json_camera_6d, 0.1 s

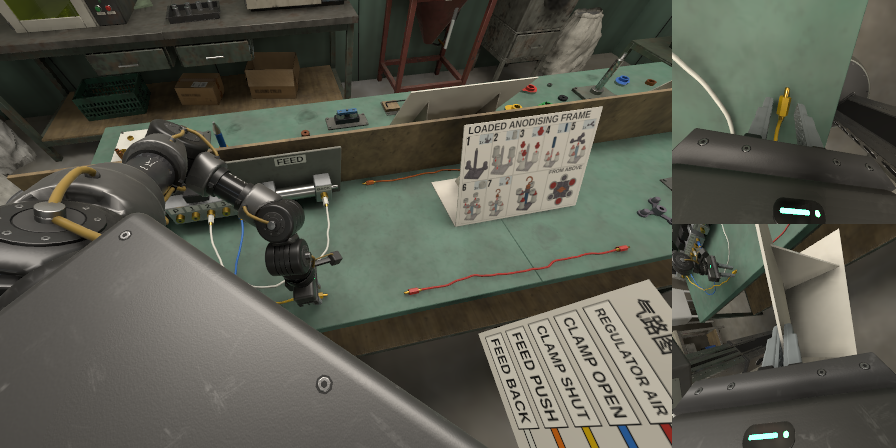R 467 272 318, -48 13 86, 86 22 45, 3. L -50 181 744, 22 55 81, 11 81 -58, 31. Base. Head 33 55. Camera 737, 0 -57 -82
{"right": {"position": [0.467, 0.272, 0.318], "rotation": [0.133, -0.965, 0.225, 0.865, 0.224, 0.450], "gripper": 0.003}, "left": {"position": [-0.050, 0.181, 0.744], "rotation": [0.970, -0.213, -0.120, 0.107, 0.811, -0.576], "gripper": 0.031}, "base": [0.000, 0.000, 0.000], "head": [0.573, 0.961]}

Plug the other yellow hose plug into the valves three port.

{"right": {"position": [0.466, 0.272, 0.318], "rotation": [0.134, -0.965, 0.225, 0.863, 0.226, 0.453], "gripper": 0.000}, "left": {"position": [-0.051, 0.186, 0.751], "rotation": [0.969, -0.215, -0.123, 0.107, 0.812, -0.574], "gripper": 0.031}, "base": [0.000, 0.000, 0.000], "head": [0.573, 0.961]}
